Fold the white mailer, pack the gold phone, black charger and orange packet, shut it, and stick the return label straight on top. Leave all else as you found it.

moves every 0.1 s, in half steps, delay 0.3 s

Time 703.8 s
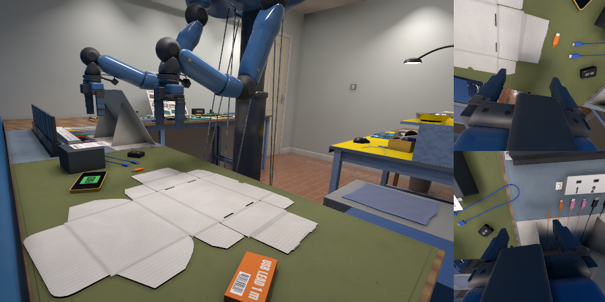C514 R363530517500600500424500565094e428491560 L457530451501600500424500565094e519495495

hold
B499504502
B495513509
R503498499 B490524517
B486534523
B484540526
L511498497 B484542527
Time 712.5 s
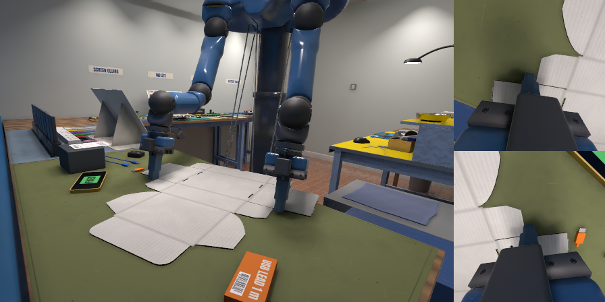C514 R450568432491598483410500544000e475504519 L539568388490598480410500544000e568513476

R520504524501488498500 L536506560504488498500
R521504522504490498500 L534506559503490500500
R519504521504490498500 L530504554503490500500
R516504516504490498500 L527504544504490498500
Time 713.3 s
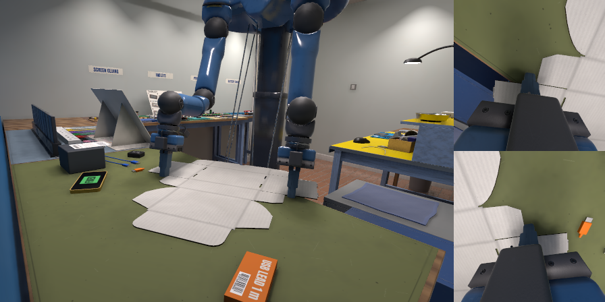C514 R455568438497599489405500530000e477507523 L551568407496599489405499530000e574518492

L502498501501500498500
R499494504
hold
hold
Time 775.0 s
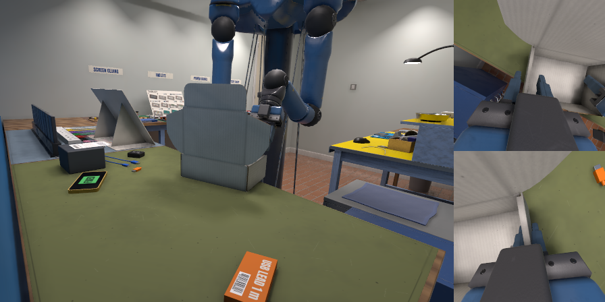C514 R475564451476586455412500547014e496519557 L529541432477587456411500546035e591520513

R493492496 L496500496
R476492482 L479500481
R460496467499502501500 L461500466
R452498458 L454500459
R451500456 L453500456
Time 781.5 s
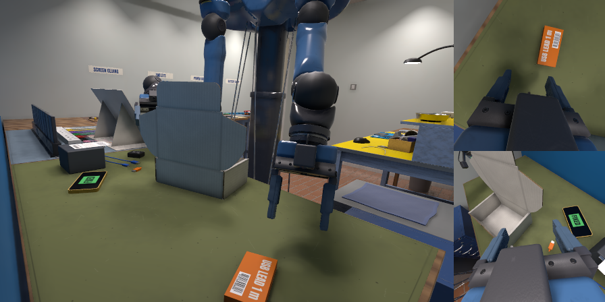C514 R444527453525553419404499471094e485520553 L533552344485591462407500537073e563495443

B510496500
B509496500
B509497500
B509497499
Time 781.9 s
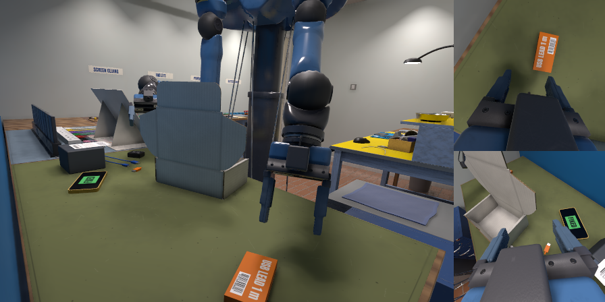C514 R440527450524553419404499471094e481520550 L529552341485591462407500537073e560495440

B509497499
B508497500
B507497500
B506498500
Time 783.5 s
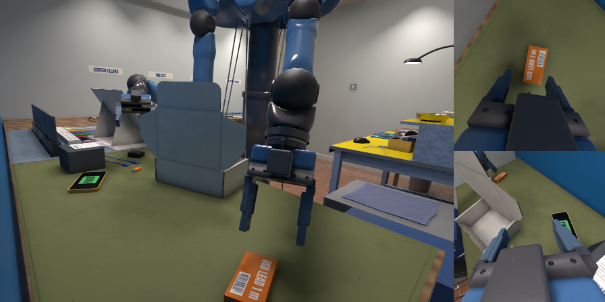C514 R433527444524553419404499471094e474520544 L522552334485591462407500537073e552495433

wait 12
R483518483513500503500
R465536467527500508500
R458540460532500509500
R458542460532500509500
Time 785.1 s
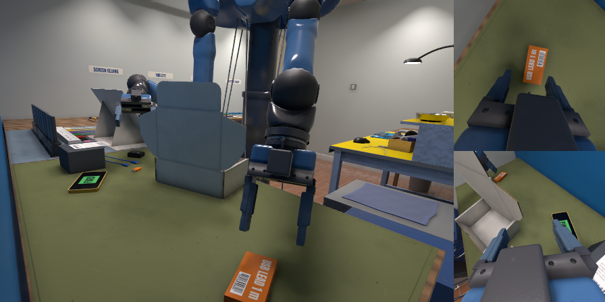C514 R432528444524554419404499471094e472520542 L522552334485591462407500537073e552495433

R458540460533500510500
R458538463533500510500
R459538465532502509500
R459538465532502509500
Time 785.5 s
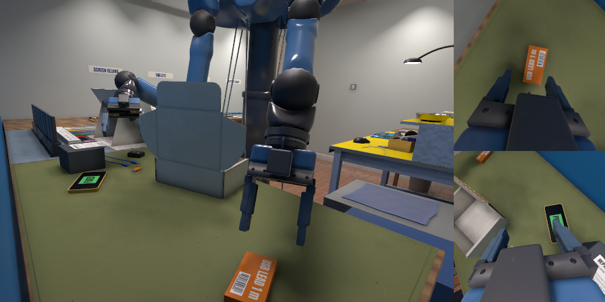C514 R423537435520573435404500471094e461517529 L522552334485591462407500537073e552495433

R458538463532500512500
R458538463531500511500
R459536465532500509500
R464530469527500508500
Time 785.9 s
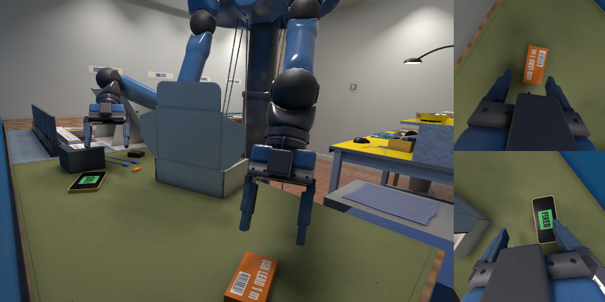C514 R414546427514588454404500471094e452511514 L522552334485591462407500537073e552495434

R479516482516500506500
hold
hold
hold
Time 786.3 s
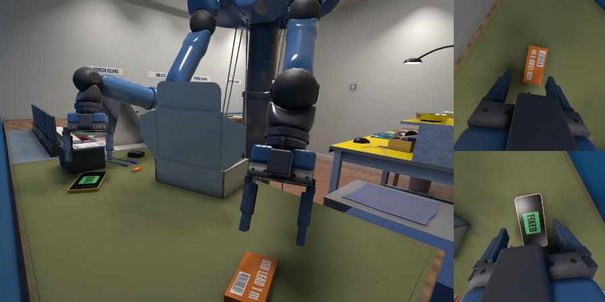C514 R406553419509596474404501471094e445503500 L522552334485591462407500537073e552495433

hold
hold
R502530501500506500496
R505556504500510500500
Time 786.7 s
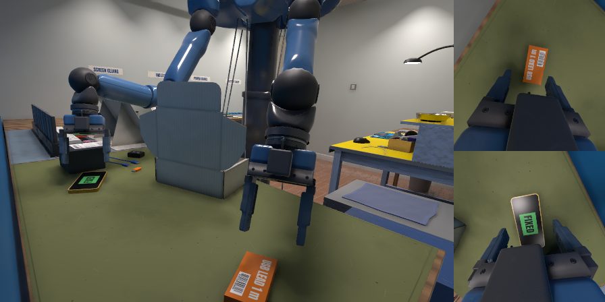C514 R405553420508597475404500471094e445503500 L522552335485591462407500537073e552495433

R505554504500508500500
R502538501
R502528501
R502522501
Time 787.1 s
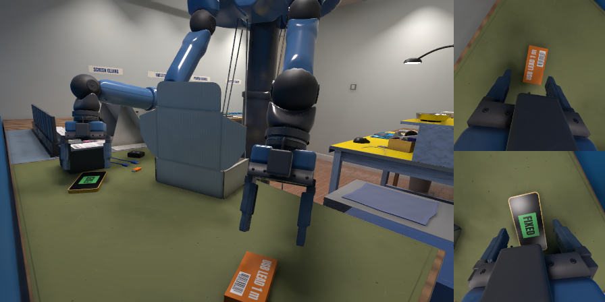C514 R406561420507597475403500475094e446504501 L522552334485591462407500537073e552495433

R500512500
hold
hold
R502500501500500500460
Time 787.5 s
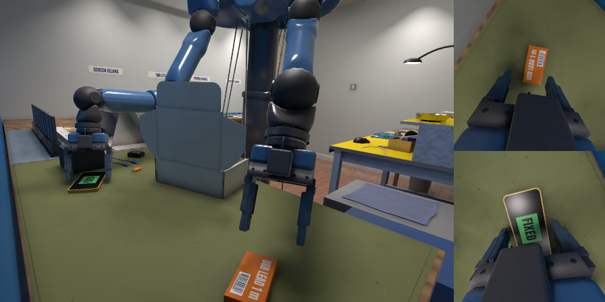C514 R406567420506597475403500476090e446504501 L522552334485591462407500537073e552495433

R502500501500500500460
R500500500500500500460
hold
R500498500
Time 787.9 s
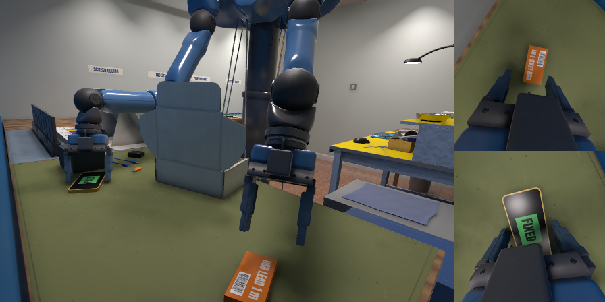C514 R406567420506597475403500476090e446504501 L522552334485591462407500537073e552495433

R500498500500500500460
R500498500500500500490
R500498500500500500490
R502498501500500500490
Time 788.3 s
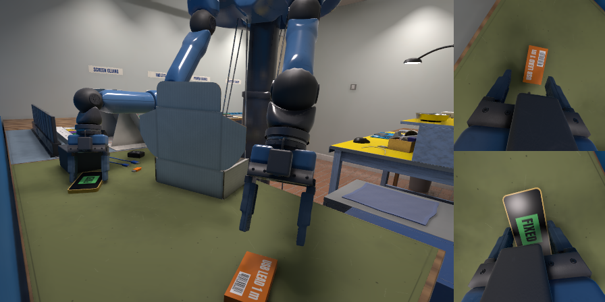C514 R406567420507597475403500476072e446504501 L522552334485591462407500537073e552495433

hold
hold
R500498500
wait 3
R500454500 L486500488
R503410505 L473500474
R517404526500494500500 L470498471
R532420549500488500500 L474498478
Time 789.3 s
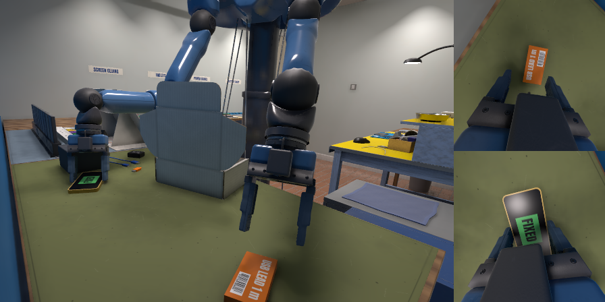C514 R406566420507597475403501476072e446504502 L521553334485591462407500537073e552494432

R547446570500482500500 L485498490
R557470584500478500500
R562482591500478500500 L502498501
R562484591496478502500
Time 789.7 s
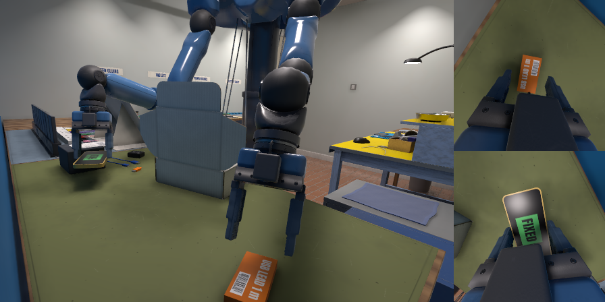C514 R412547429508597475405500468072e451509509 L515553328485591462407500537073e548486426

R560486589492476503500
R560486587490476505500
R567486579492476506500
R575488566493476505500
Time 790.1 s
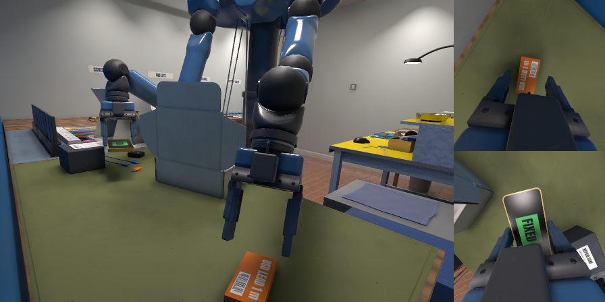C514 R424544446510596474411497455072e461517525 L515553328485591462407500537073e548486426

R587492525497474500500
R595498482501474498500
R594502452504474498500
R591504441503476497500
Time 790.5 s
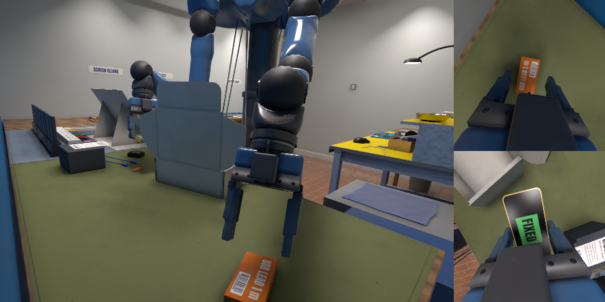C514 R441541461512595471422491438072e471520539 L515552329485591462407500537073e548486426

R591504438503478497500
R591502441504478498500
R591500441507478498500
R589504440507478498500
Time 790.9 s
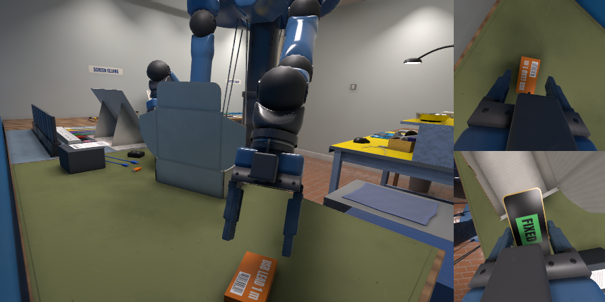C514 R459542451518595475433493426072e471519533 L515553328485591462407500537073e548486426

R585514442506476500500
R576530446506478500500
R551560462504486498500
R524584478
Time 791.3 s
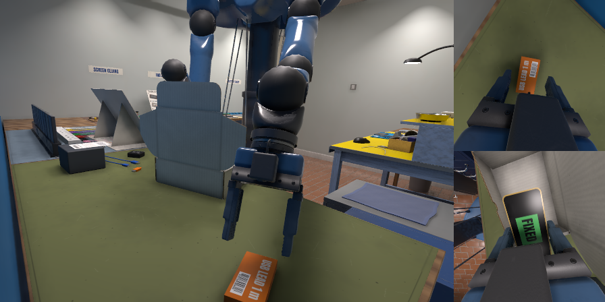C514 R478543438521596484446498416072e473516520 L515552328485591462407500537073e548486426

R507576492
R500556497
R498542499
R498532499500502500513
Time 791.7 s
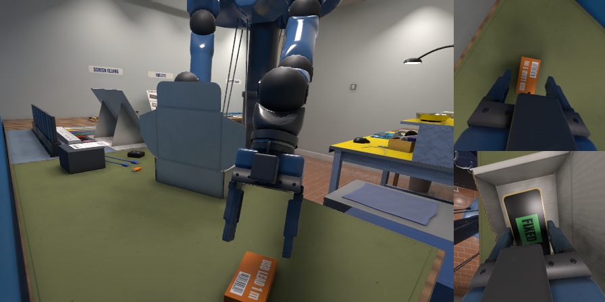C514 R487558431523597489454501411072e474515516 L515553328485591462407500537073e548486426

R500516500
R500504500
hold
hold
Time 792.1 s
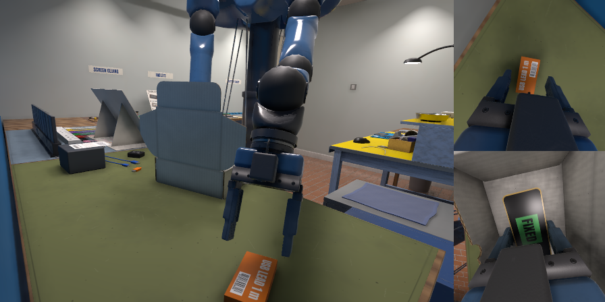C514 R487566431523597488453501412072e474516517 L515553328485591462407500537073e548486426

hold
hold
hold
R502456501 L500520500489500504497
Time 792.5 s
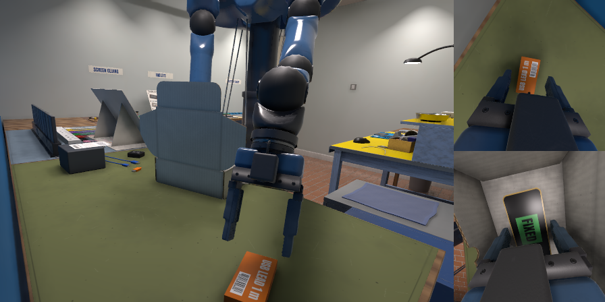C514 R487566430523597488453500412085e474516517 L515552328485591462407500537073e548486426

R500412506 L500538500479502509500
R492398509 L503546503
R482406511498502499500 L502542501495500503500
R468432512491510492500 L500538500
R453460515485520487497 L499532502500500500497
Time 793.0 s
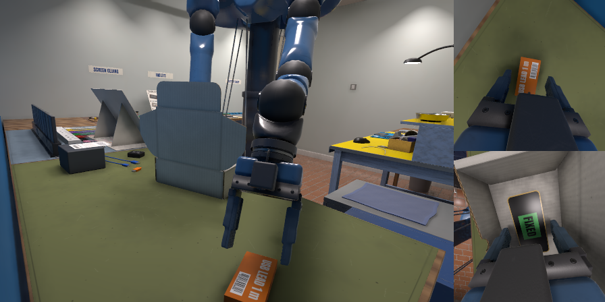C514 R487554431523597488453500412085e474515516 L515558328481587455408500538073e550490430

R442478518482524484500 L499514502
R435484520480524483500 L499504502500500500497
R431486522479524484500
R429486521479526484497 L502498501500500500497
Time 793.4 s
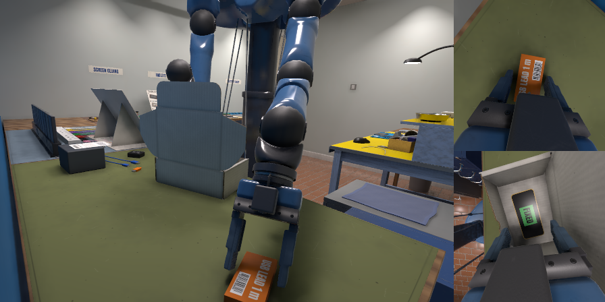C514 R479541434528593477444497417085e471517522 L515566328481587454408500538067e549488427

R430488519482526484500
R429488518482524484497 L500500500500500500497
R428486519481524486500
R427486516479524484497 L500498500500500500497
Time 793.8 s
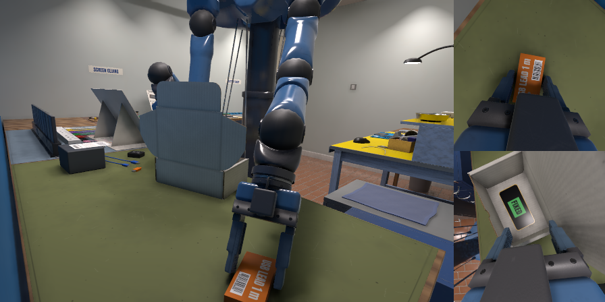C514 R463538438533584458428493430079e470519534 L515566328480587454408500538061e549488427

R427484511480526483500
R428480504482526484497 L502500501498500499497
R429476494481524486500
R429474484481524486497 L500500500500500500497
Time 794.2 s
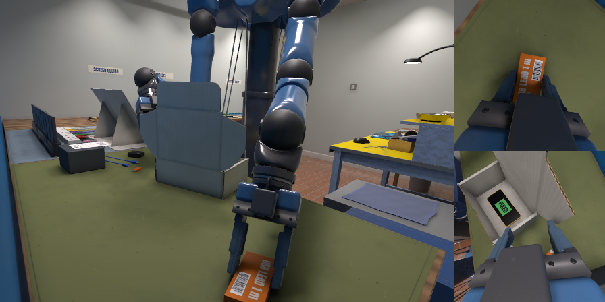C514 R446535442533571438415494448073e471520540 L515566328480587454408499538055e549488427

R432472481482524484500
R440476480483522486497
R464484487
R489494498497504497497
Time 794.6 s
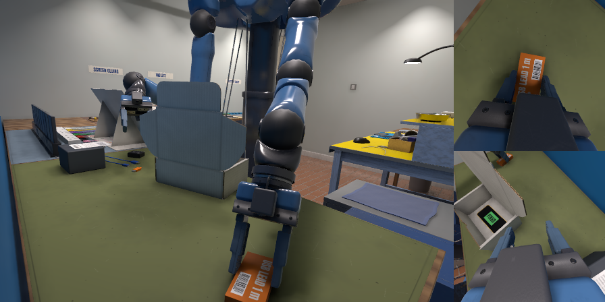C514 R432530440528559424407497463067e468519538 L515566328481586453408500538051e549488428

hold
R502500501499500502497
L500500500
R500500500500500500497
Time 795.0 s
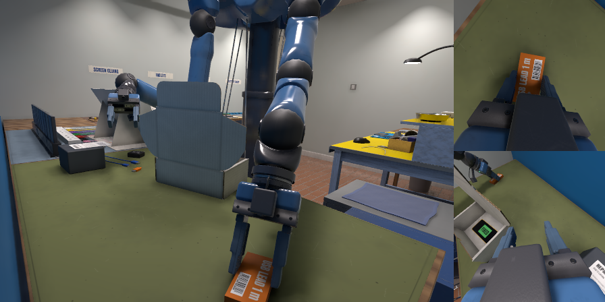C514 R425527438525553419404501471061e467519537 L515566328481586454408500538051e549488428

hold
R500500500502500501497 L500494500
L499460502
R502498501500500500500 L500424503
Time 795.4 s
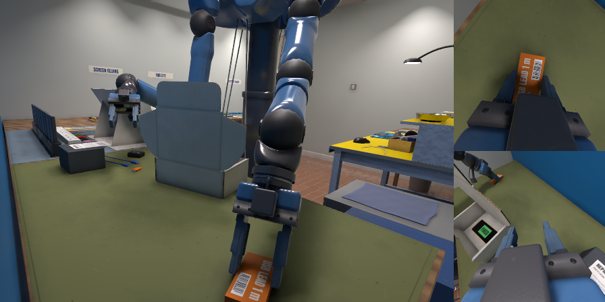C514 R425527438525552419404500471055e467519537 L515566328481586453408500538051e549488428

R502498501 L506414521
L512422545
L516442567500502500500
R500498500500500500497 L522462585
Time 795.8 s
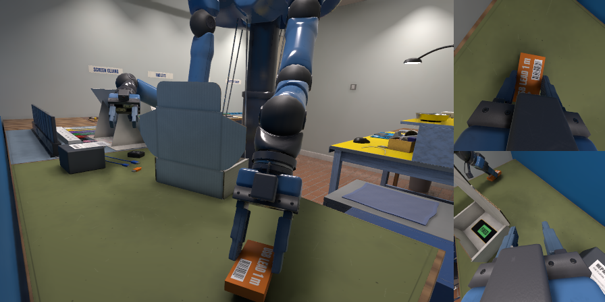C514 R425527438525553419404500471052e467519537 L515555329481586453408500538051e551495434

L524476598500502500500
L526478602
L526480602503502500500
L526480602503504500500
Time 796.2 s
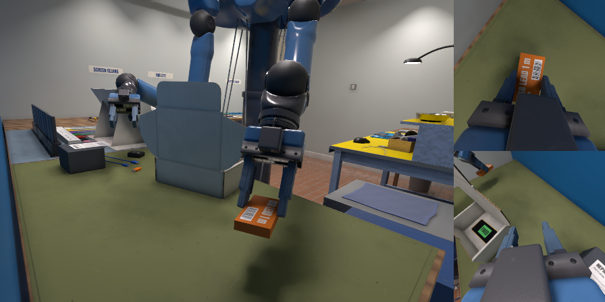C514 R425527438525553419404500471052e467519537 L519544345480586453408500539051e556507450

L524480600
L524480600500502500500
L524482600500502500500
L526482602500504500500
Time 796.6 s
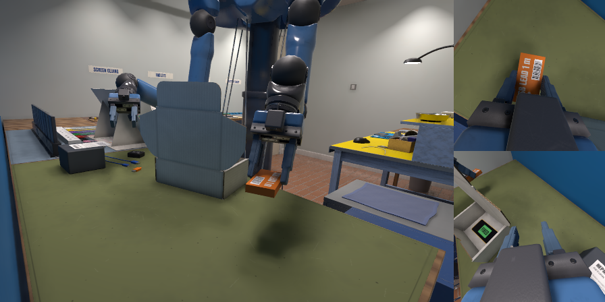C514 R425527438525553419404500471049e467519537 L525539367479586454409500541051e561516468

L524480600
L524480600501502498500
L511486600501502498500
L490494597500504500500
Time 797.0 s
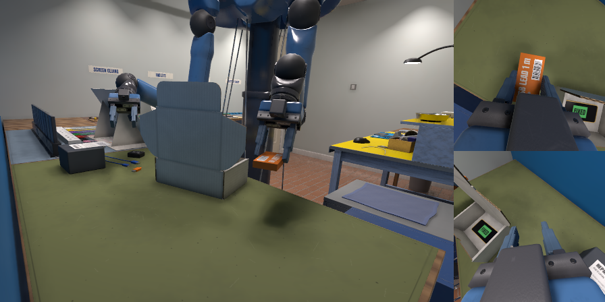C514 R425527438525553419404500471049e467519537 L531534389478586454410500543051e567519486

L459506584
L429520563502502501500
L410530546503502500500
L403532538503504500500
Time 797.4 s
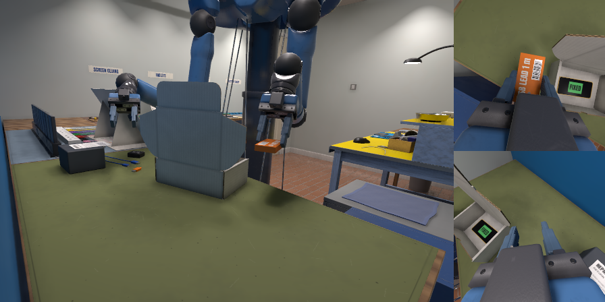C514 R425527438525553419404500471049e467519537 L531532410478586454410500544051e574519502

L405534536
L409540535
L424556529499504502500
L447578518
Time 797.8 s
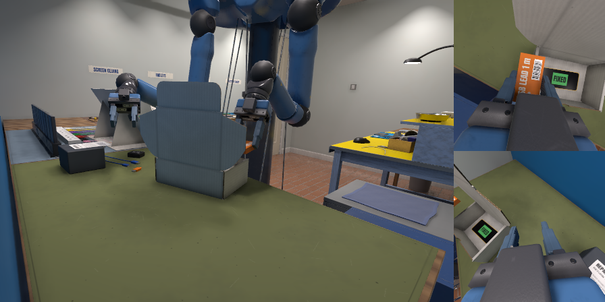C514 R425527438525553419404500471049e467519537 L512538421477587456411500546051e575519499

R502500501 L472582508
L489566501502500501500
L497548497
L500538497
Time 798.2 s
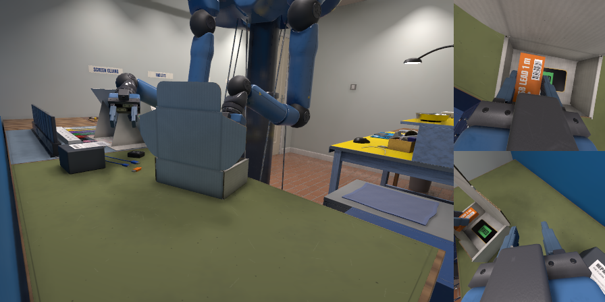C514 R425527438525553419404500471049e467519537 L497552426477586455412501547051e575519497

L500526497500500500514
hold
hold
hold
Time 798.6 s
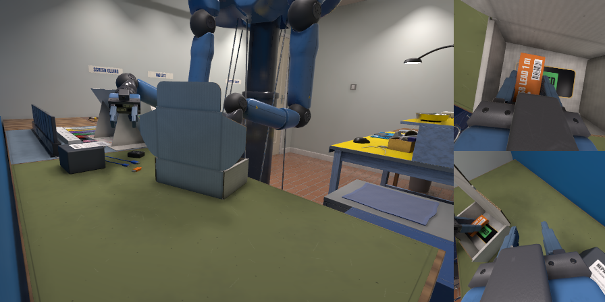C514 R425527438525553419404500471049e467519537 L497562426476587456412500547051e575519498

hold
hold
R480506520513508501500 L500456503
R457514540524516500500 L506412502
R451516547528518501500 L518402492497504503500
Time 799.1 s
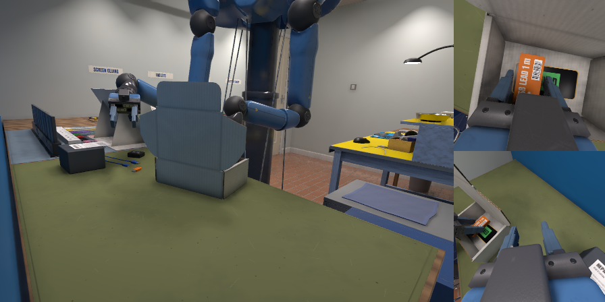C514 R425527438525553419404500471049e467519537 L496563425476587456412500547065e575519498

R452518549528518501528 L534416474496510505500
R452516549528518501500 L553442454493516508500
R452516549530518502500 L568468440491522511497
R454516547530518502500 L575482435490524512500
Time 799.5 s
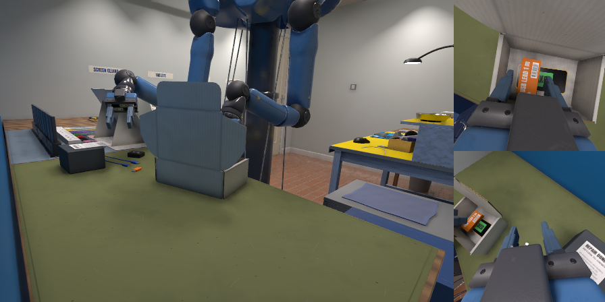C514 R417530446516566427402504482049e465519537 L499546424474586455413499549065e574519498

R452514549528518501500 L576484434490524512500
R452516549528518501500 L575486435488524511500
R452516549530518502500 L573486434488524511497
R454514550530518502500 L567484429488524511500
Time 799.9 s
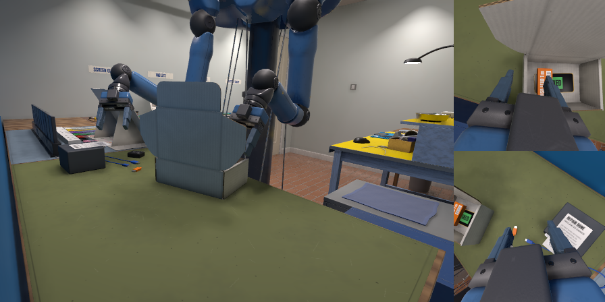C514 R407534457506581441400505496077e461518535 L514539411459580456423495563065e574519503

R454514550530518502500 L553484424488526514497
R455514549528518501500 L510482421488526514500
R459512544526516501500 L467480419490526512497
R474506527517510502500 L439480423490526512500
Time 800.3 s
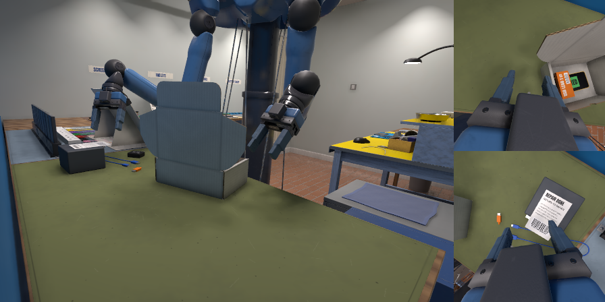C514 R396537468499592460401504511077e456517532 L529535396444572459437495577056e569520493

R491502511 L428482427488524511497
L424482429488522511500
L427482431491522511500
L438484441492520509500
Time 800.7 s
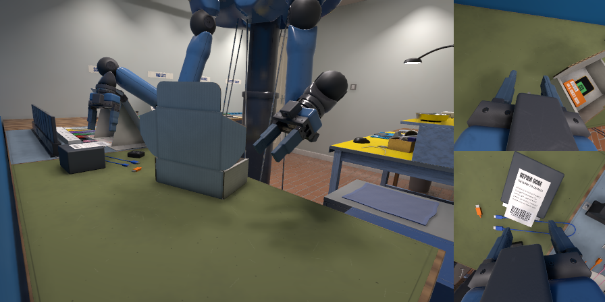C514 R389539476495597475402500521077e453516530 L521531379429562466454496589050e568517473

L448488453492516509500
L468492475496510505500
L490496494
hold
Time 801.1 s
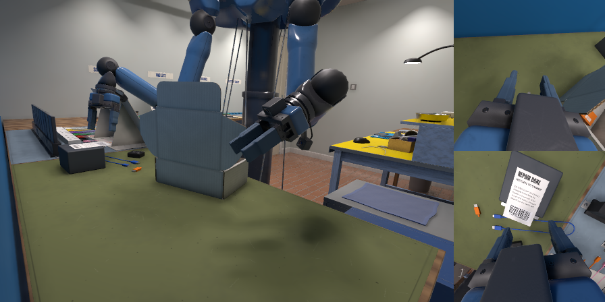C514 R389539476495597475402500521077e453516530 L507528365420554474469499595050e564511456

hold
hold
hold
L498502499
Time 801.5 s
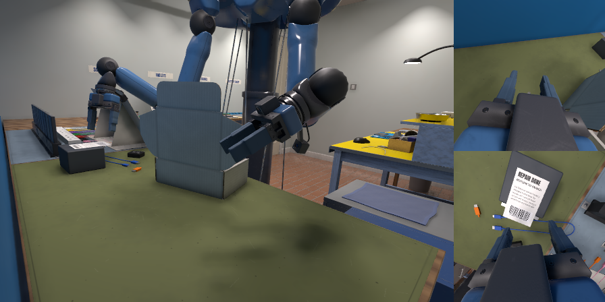C514 R389539476495597475402500521077e453516530 L504527363419553476472500596050e564511454

L500502500
hold
hold
B496501500
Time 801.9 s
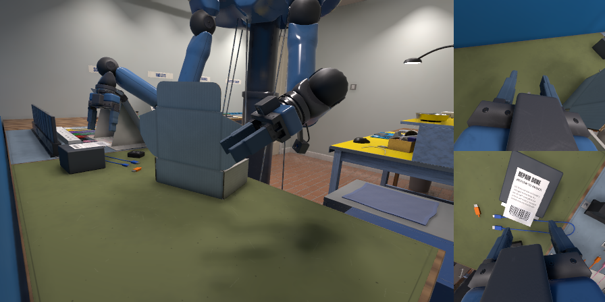C514 R389539476495597475402500521077e453516530 L504527363419553476472500596050e564511454

B485505501
B470511501
B457515502
B451516502
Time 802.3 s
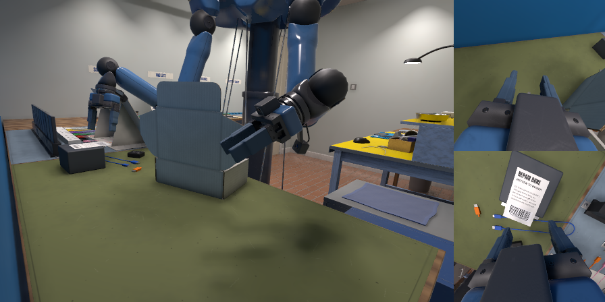C514 R390540476495597475402500521077e455516532 L505528363419554476472500596050e566511456

B453516503
B462513502
R492506493 B476508501
B491503500
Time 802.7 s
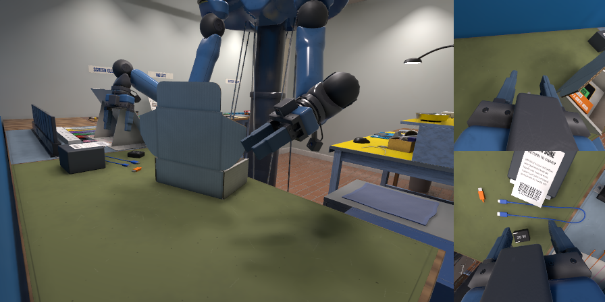C514 R405539489495597475402500520077e470516546 L521527377419553476471500596050e581511471

hold
hold
hold
hold
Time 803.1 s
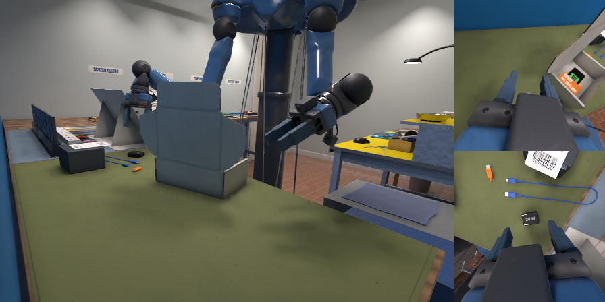C514 R413539496495597475402500520077e475516550 L529527384419553475471500596050e587511476

hold
hold
hold
hold
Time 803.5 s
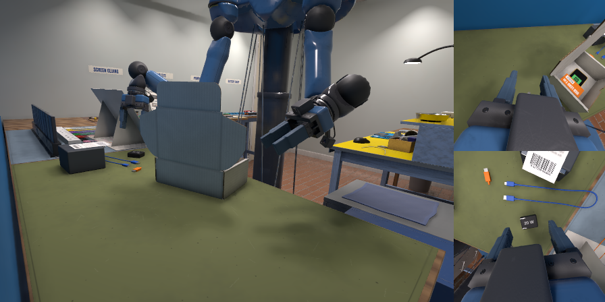C514 R411539495495597475402500520077e475516550 L528527383419553476471500596050e586511475

hold
R500530500
R501560501
R501564501
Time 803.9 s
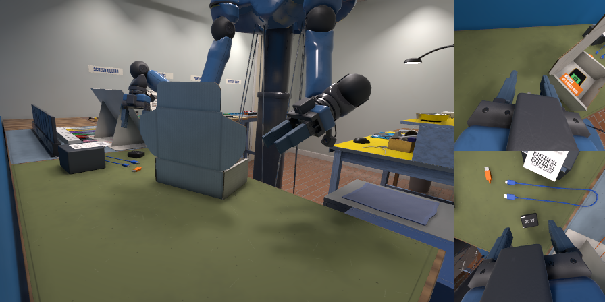C514 R412539495495597475402500520077e475516550 L528528383419553475471500596050e586511476

R500550500
R500530500
hold
hold
